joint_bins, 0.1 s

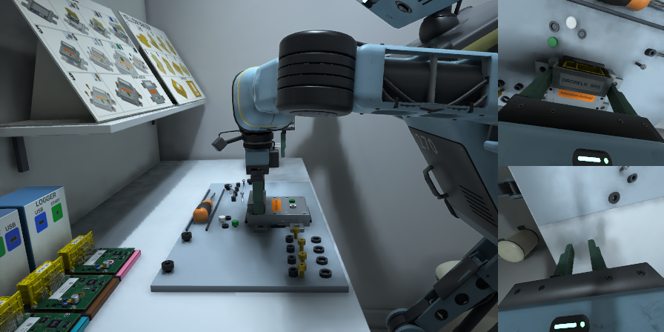R joints 144 62 -114 117 -82 83 -39, 452 -312 93, 0 -1 -100, 100 2 0, 28. L joints 127 13 -102 93 97 -80 79, 492 8 52, 0 0 -100, 1 -100 0, 97. Torso joints 365. Base. Camera 451 759 308, 8 -97 -23, -100 -7 -4

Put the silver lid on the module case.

128 128 128 128 128 128 128 64 128 128 128 128 128 128 128 252 128 128 128 128
